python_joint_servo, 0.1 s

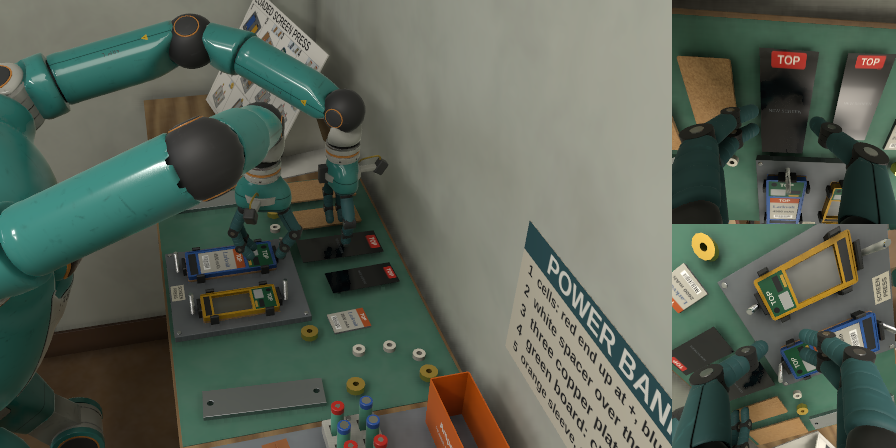R joints 140 43 -107 99 -63 66 96, 472 -12 909, 0 1 -100, -93 37 1, 33, tips 0 -26 145, 12 24 147, -12 25 146. L joints 127 36 -107 60 -61 74 -46, 624 71 875, -1 0 -100, 1 -100 0, 55, tips 0 37 146, 12 -35 147, -12 -35 146. Torso joints 396. Base. Camera 331 -1036 1690, 20 79 -58, 97 -24 1
right.servo_j([2.437, 0.748, -1.867, 1.721, -1.101, 1.157, 1.670])
right.gripper.move(0.033)
right.move_thumb(0.000, -0.026, 0.145)
right.move_index(0.012, 0.024, 0.147)
right.move_middle(-0.012, 0.025, 0.146)
left.servo_j([2.223, 0.632, -1.876, 1.053, -1.063, 1.297, -0.800])
left.gripper.move(0.055)
left.move_thumb(0.000, 0.037, 0.146)
left.move_index(0.012, -0.035, 0.147)
left.move_middle(-0.012, -0.035, 0.146)
torso.move(0.396)
base.move(0.000, 0.000, 0.000)

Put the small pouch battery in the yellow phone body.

right.servo_j([2.392, 0.795, -1.833, 1.677, -1.135, 1.213, 1.215])
right.gripper.move(0.034)
right.move_thumb(0.000, -0.025, 0.145)
right.move_index(0.012, 0.025, 0.147)
right.move_middle(-0.012, 0.024, 0.146)
left.servo_j([2.230, 0.636, -1.875, 1.058, -1.063, 1.299, -0.799])
left.move_thumb(0.000, 0.037, 0.145)
left.move_index(0.012, -0.034, 0.147)
torso.move(0.394)
